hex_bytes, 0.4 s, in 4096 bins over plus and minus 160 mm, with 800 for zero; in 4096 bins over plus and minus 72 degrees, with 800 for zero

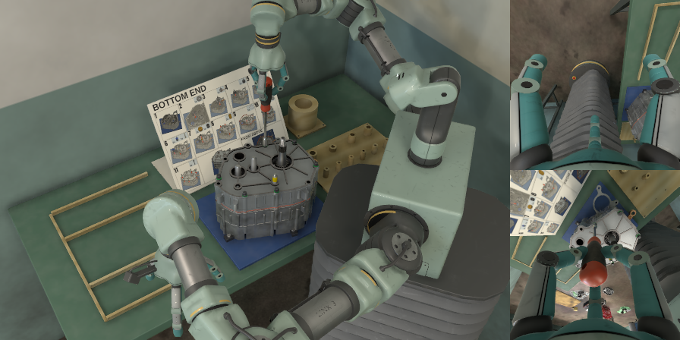R 33 924 1227, 0 100 0, 69 0 -72, 22, tips 0 -20 145, 16 9 145, -16 10 145. L -139 983 647, 0 100 1, -85 0 52, 142, tips 0 82 146, 71 -41 147, -71 -41 147. Base. Camera 1295, 0 70 71, 100 0 0

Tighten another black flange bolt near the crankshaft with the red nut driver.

7FC8048027FE80796BF5A8008008007EE7F77F38077F2807800800800800800800000800800800800800800800800800800800800
